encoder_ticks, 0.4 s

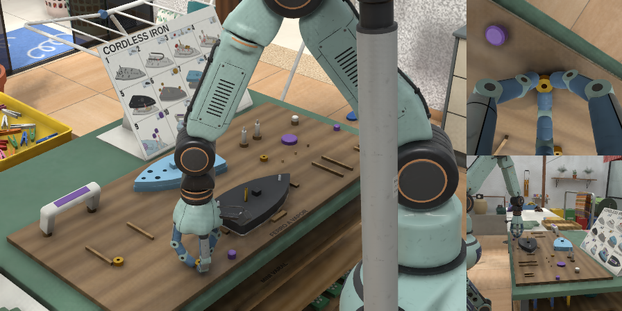R joints -32 25 127 -10 22 -48, 305 205 29, 0 0 -100, 1 100 0, 13, tips 0 -15 146, 13 8 146, -12 7 146. Torso joints 281. Base. Camera -476 990 912, 57 -65 -50, -75 -66 0
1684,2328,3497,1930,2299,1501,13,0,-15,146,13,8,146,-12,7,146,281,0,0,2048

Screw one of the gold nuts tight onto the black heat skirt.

1740,2235,3521,1965,2362,1069,0,0,-3,141,-1,-1,137,3,-2,137,281,0,0,2048
